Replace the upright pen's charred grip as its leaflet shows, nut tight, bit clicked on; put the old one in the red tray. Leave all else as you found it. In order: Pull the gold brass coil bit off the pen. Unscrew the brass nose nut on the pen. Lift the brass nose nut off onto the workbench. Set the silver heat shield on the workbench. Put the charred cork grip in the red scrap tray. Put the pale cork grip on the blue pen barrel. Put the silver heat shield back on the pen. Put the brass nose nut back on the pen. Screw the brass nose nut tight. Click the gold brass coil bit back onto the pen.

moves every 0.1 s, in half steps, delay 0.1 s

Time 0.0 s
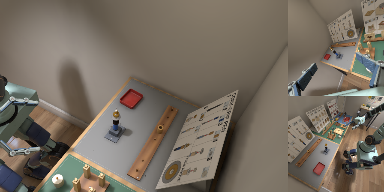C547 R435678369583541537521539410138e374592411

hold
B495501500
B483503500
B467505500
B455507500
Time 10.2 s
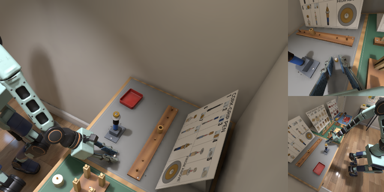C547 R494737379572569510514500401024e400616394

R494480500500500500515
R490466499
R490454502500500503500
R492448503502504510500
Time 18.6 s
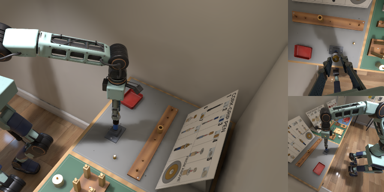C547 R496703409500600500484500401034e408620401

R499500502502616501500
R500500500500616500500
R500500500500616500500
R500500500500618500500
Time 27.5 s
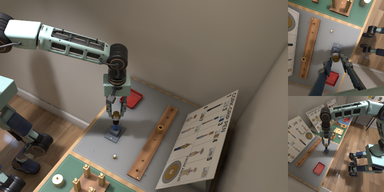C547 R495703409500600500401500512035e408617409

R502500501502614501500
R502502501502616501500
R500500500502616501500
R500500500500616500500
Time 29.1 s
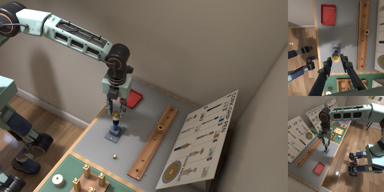C547 R496703409500600500590500456035e411618428

R500500500500616500500
R502500501499616502500
R500500500500616503500
R500502500502614501500
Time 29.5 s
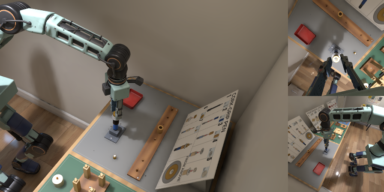C547 R496703409500600500534500406035e411620432

R500500500500602500500e505510528
R499500502500560500500
hold
hold
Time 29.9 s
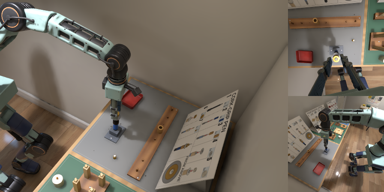C547 R495703410500600500476500403035e412621436

hold
R502500501500500500478
hold
hold
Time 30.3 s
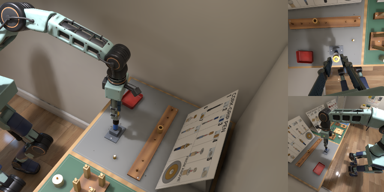C547 R495703410500600500476500403026e413621436

hold
hold
hold
R498500499500484500500
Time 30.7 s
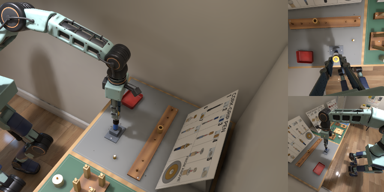C547 R495703410500600500476500403024e413621436

R498500499500442500500
R500500500498402499500
R501500498498386499500
R501500498498384499500
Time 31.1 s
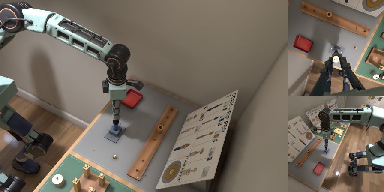C547 R495703410500600500527500404024e412620434

R501500498500384500500
R500500500500384497500
R500498500500386497500
R500498500500384497500
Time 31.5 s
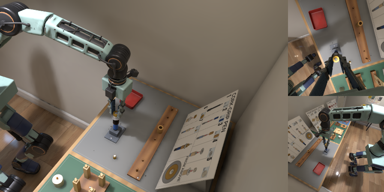C547 R495703409500600500595500468024e411618428

R500498500500384500500
R500498500498384499500
R500498500500384497500
R500498500501382498500
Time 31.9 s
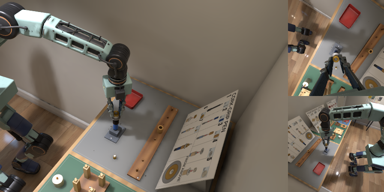C547 R495703409500600499585500552024e410617423

R502498501501384498500
R502498501501384498500
R500498500501384498500
R500498500501384498500
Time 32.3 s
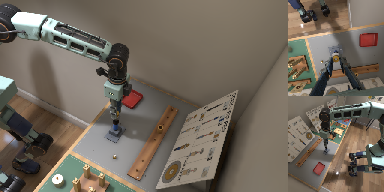C547 R495703409500600500526500597024e409617419

R500498500500384500500
R499498502500384500500
R500498500501384498500
R500498500501384498500
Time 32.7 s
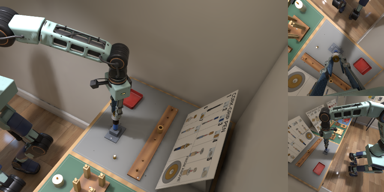C547 R496703409500600500443500582024e409617414

R500498500500384500500
R500498500498384499500
R498498499500384497500
R498498499501384498500
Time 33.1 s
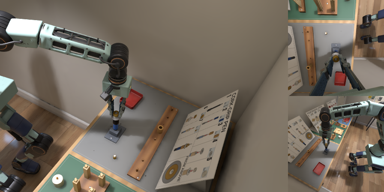C547 R495703409500600500400500497024e408618408

R500498500500384500500
R500498500498384499500
R500498500500384497500
R500498500501384498500
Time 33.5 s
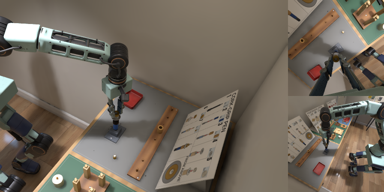C547 R495703409500600500438500421024e408619403

R500498500500386500500
R500498500500400500500
R500498500501440498500
hold
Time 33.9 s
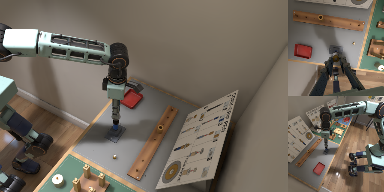C547 R495703409500600500499500400024e409621400

hold
R500498500500500500500
hold
R500500500500500500510
hold
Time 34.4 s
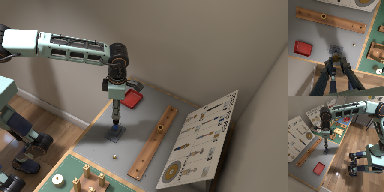C547 R495702409500600500502500400024e408621399

hold
R500500500
R500500500500514500500
R499500502500558500500
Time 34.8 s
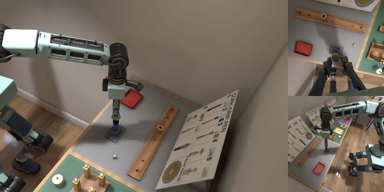C547 R496702409500600500502500400034e408621399

R499500502500598500500
R500500500502614501500
R500500500502616501500
R500500500500616500500
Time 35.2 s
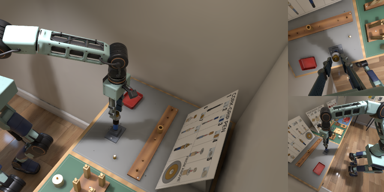C547 R495702409500600500435500424034e408619404

R500500500500616500500
R500500500502616501500
R500500500502616501500
R500500500500616500500
